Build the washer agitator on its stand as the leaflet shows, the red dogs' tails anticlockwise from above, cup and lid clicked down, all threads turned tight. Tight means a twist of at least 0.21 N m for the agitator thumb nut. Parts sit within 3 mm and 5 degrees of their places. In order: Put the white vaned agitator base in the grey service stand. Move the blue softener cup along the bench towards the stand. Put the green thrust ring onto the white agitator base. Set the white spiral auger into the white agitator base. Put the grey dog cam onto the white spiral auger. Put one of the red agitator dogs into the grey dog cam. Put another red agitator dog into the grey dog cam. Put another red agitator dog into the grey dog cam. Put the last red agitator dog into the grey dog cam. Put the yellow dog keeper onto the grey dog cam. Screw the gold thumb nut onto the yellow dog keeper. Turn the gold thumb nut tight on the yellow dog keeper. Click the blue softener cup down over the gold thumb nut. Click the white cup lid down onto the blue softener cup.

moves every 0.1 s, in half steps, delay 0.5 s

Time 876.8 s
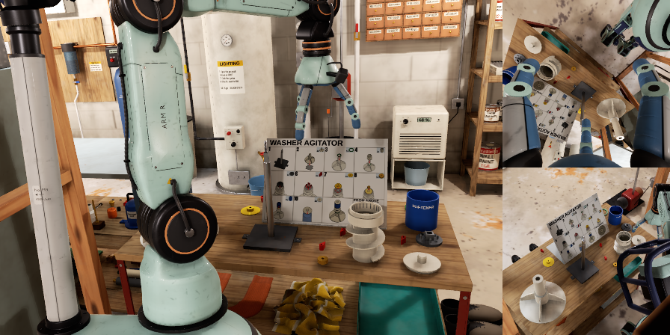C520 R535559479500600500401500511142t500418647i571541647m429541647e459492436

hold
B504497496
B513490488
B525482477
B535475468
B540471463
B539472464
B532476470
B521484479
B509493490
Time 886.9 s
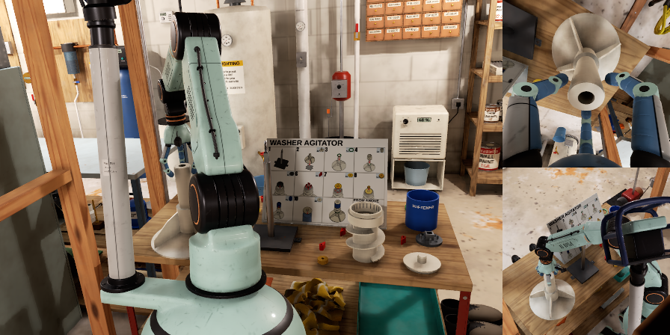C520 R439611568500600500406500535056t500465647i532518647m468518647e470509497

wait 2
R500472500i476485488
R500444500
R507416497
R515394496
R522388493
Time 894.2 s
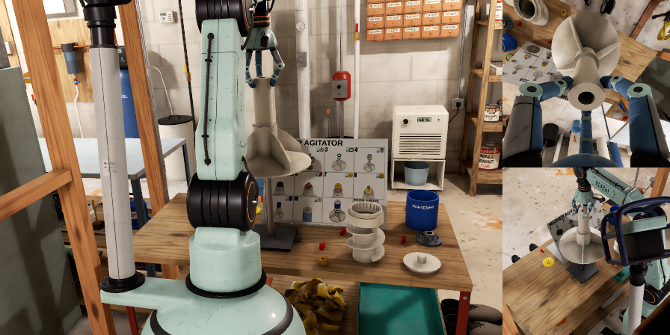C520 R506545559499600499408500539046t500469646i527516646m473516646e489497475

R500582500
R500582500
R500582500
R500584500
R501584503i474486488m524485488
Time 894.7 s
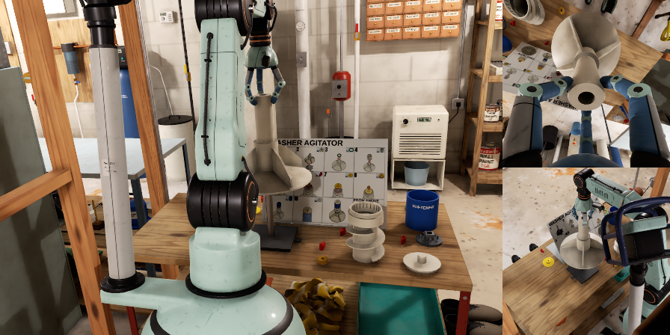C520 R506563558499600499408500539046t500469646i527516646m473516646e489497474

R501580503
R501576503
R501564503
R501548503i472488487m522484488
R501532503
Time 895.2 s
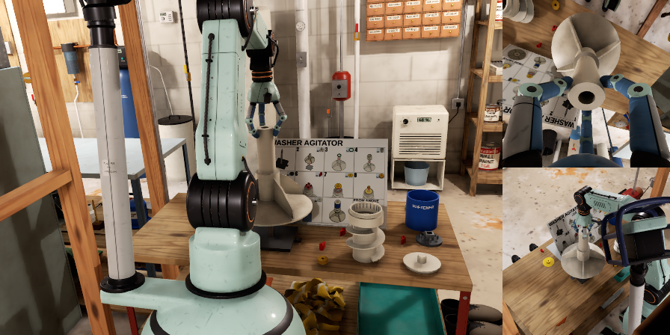C520 R506587558499600499408500539046t500469646i528515646m474516646e490498478

R501520503
R501512503
R501508503
R501508503
hold
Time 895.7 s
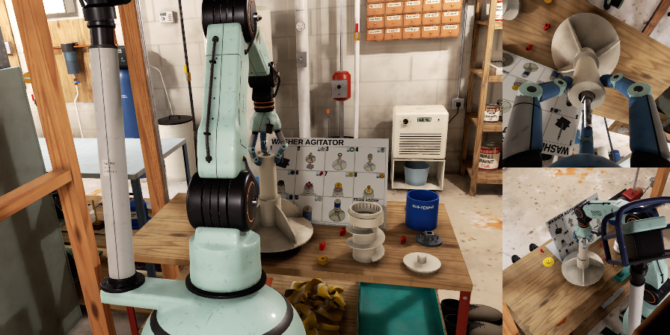C520 R506606558499600499408500539046t500469646i529515646m475516646e491501484

hold
R501498503m521483489
hold
hold
hold
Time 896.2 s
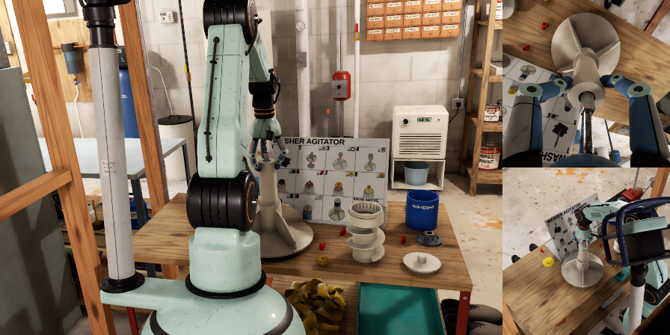C520 R506608558500600500408500539046t500469646i528515646m474516646e491501485

R500498500
hold
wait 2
R500498500
hold
hold
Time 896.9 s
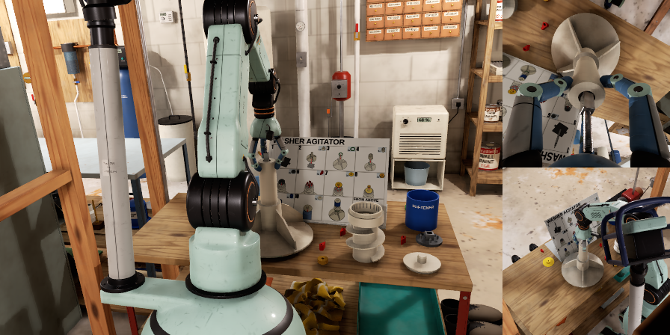C520 R506608558499600500408500538048t500468646i528516646m473516646e491501484

hold
R500500500t500517494i478491491m518486491
Rt500506498i491496497m507494497
Rt500499500i501500500m499500500
Rt500497500i503501500m498501500
Rt500495500i504502500m496502500
Rt500484500i513508500m486508500
Rt500473500i522514500m476513500
Rt500472500i525515500m474515500
Rt500481500i517511500
Rm491505500
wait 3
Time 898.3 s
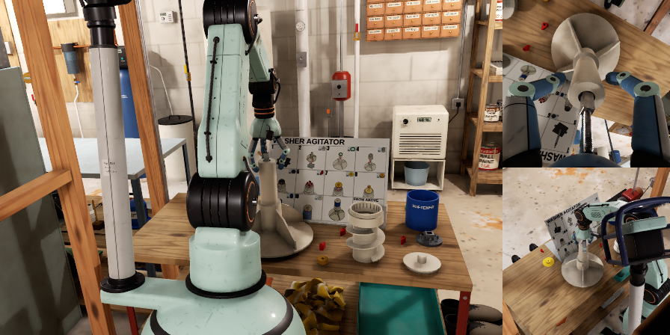C520 R506608558499600500408500539089t500446647i545525647m456526647e491501484

hold
R500498500
R501480503
R501458503
R501436503
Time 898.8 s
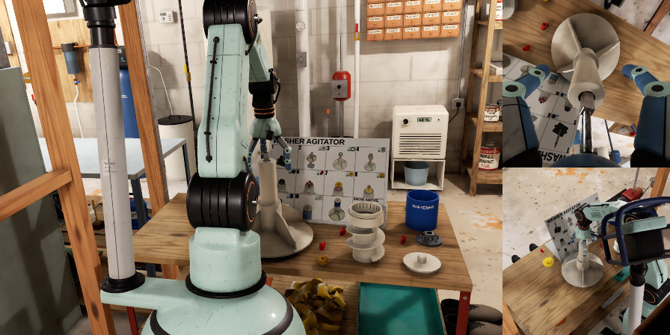C520 R506608558499600500408500539117t500433647i557533647m442534647e491501484

R499422502
R500418500
R500424500
R500438500
R500456500
R500478500
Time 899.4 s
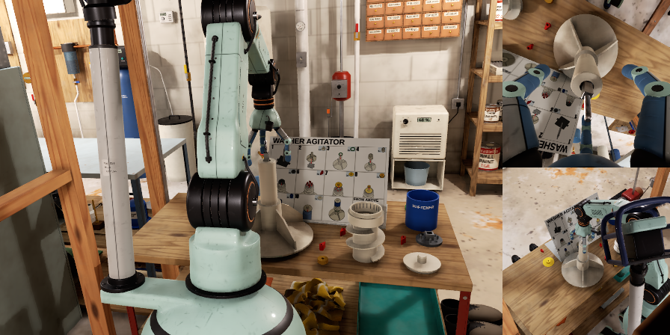C520 R506597558500600500408500539117t500433647i557533647m442534647e490499479

R500494500
hold
hold
hold
hold
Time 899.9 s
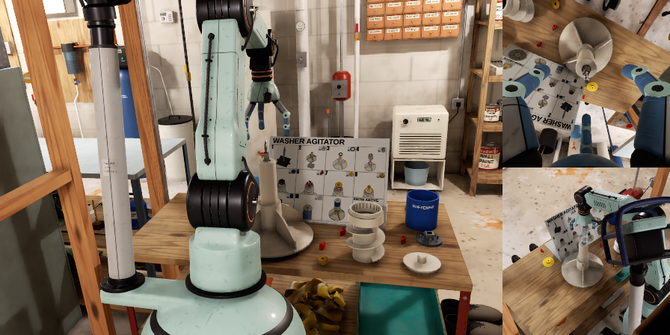C520 R506580558500600500408500539117t500433647i557533647m442534647e489497475

hold
hold
hold
R502500501
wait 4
B500497500
B500493500
B500489500
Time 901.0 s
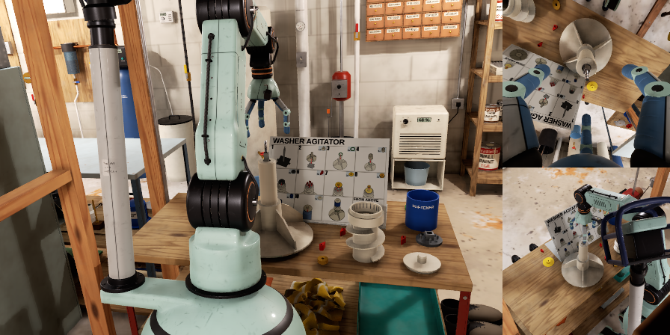C520 R506580558499600500408500539117t500433647i557533647m442534647e489497476

B500485500
B500482500
B500479500
B501476500
B501473500
B500471500
B500468500
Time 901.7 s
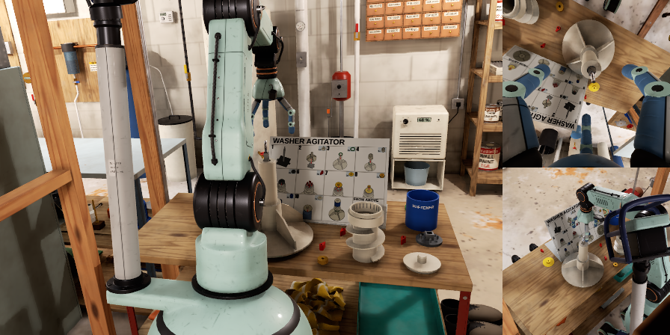C520 R511580557500600500408500539117t500433647i557533647m442534647e495497474

B500466500
B500465500
B501464500
B501463500
B500462500
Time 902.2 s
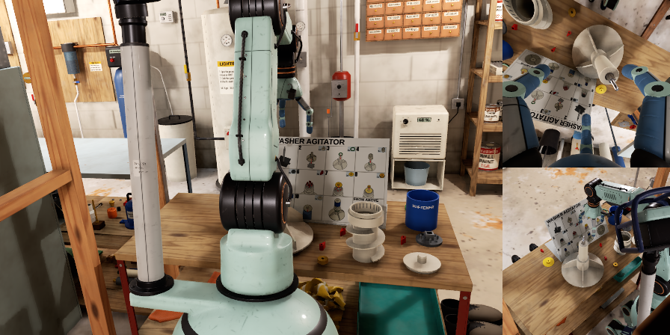C520 R526580553500600499408500539117t500433647i557533647m442534647e510497470

B500462500
B500462500
B501464500
B501465501
B500466501
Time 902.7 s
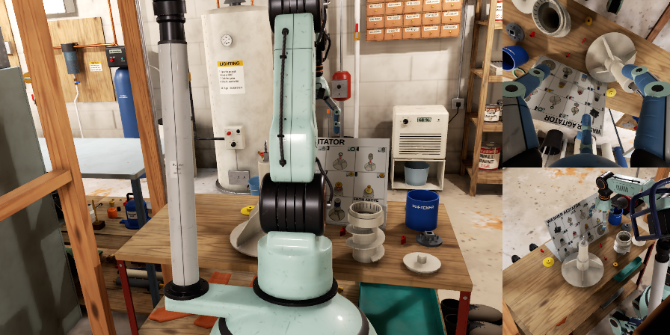C520 R545580549499600500408500539117t500433647i557533647m442534647e530497465

B500468500
B500469500
B500471500
B500474500
B501477500
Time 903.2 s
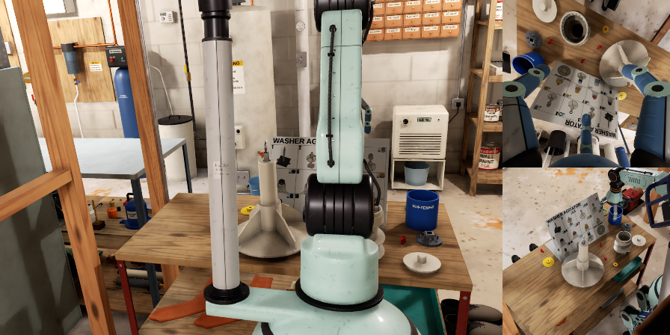C520 R565580544499600500408500539117t500433647i557533647m442534647e549497460

B501481500
B500484500
B500488500
B500491500
B500495500
